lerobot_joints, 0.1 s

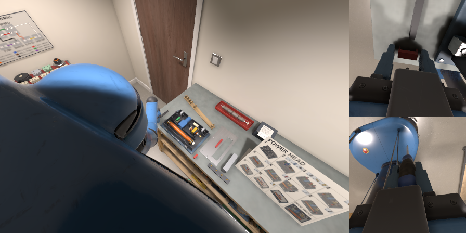R joints 4 -42 108 0 -66 1, 140 -219 797, 0 0 -100, -9 -100 0, 30. L joints 49 18 64 0 -82 -49, 385 560 841, 0 0 -100, -2 -100 0, 49. Torso joints 814. Base. Head 44 56. Camera 82 50 1728, 40 39 -83, 70 -72 0
{"right_j1.pos": 3.9, "right_j2.pos": -42.2, "right_j3.pos": 108.1, "right_j4.pos": 0.1, "right_j5.pos": -65.8, "right_j6.pos": 1.0, "right_grip.pos": 32, "left_j1.pos": 48.6, "left_j2.pos": 18.4, "left_j3.pos": 63.7, "left_j4.pos": 0.2, "left_j5.pos": -82.1, "left_j6.pos": -49.5, "left_grip.pos": 52, "t1.pos": 813.5, "forward.pos": 0.0, "left.pos": 0.0, "turn_left.pos": 0.0, "pan.pos": 44.1, "tilt.pos": 55.9}

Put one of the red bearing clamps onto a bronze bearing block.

{"right_j1.pos": 3.8, "right_j2.pos": -42.2, "right_j3.pos": 108.1, "right_j4.pos": 0.1, "right_j5.pos": -65.8, "right_j6.pos": 1.1, "right_grip.pos": 0, "left_j1.pos": 48.6, "left_j2.pos": 18.4, "left_j3.pos": 63.3, "left_j4.pos": 0.2, "left_j5.pos": -81.5, "left_j6.pos": -49.5, "left_grip.pos": 52, "t1.pos": 813.5, "forward.pos": 0.0, "left.pos": 0.0, "turn_left.pos": 0.0, "pan.pos": 44.1, "tilt.pos": 55.8}
